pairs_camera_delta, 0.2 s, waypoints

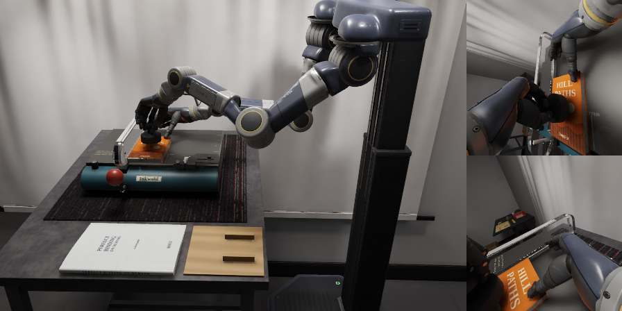R -274 -95 1498, -69 71 -16, -61 -45 65, 96, tips 16 -13 123, 21 106 124, 4 106 125, -13 107 122, -28 104 102. L -277 -89 1367, -35 91 23, 55 40 -73, 17, tips 15 -30 124, 21 -62 125, 4 -63 125, -12 -57 122, -28 -59 110. Base. Camera 690, 0 -90 -43

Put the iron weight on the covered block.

R: position x=+0 y=+0 z=+0 rotation rx=+0.1 ry=+0.0 rz=+0.0 grip=-1 thumb thumb_x=-1 thumb_y=+1 thumb_z=+0 index index_x=-1 index_y=-1 index_z=+1 ring ring_x=+0 ring_y=+0 ring_z=+0 | L: position x=-3 y=+4 z=+10 rotation rx=-0.1 ry=-0.1 rz=+0.6 grip=-15 thumb thumb_x=+1 thumb_y=-22 thumb_z=-7 index index_x=+0 index_y=+14 index_z=-5 middle middle_x=+0 middle_y=+10 middle_z=-5 ring ring_x=+0 ring_y=+0 ring_z=+0 little little_x=+0 little_y=+0 little_z=+0 | base forward=+0 left=+0 turn_left=+0.0
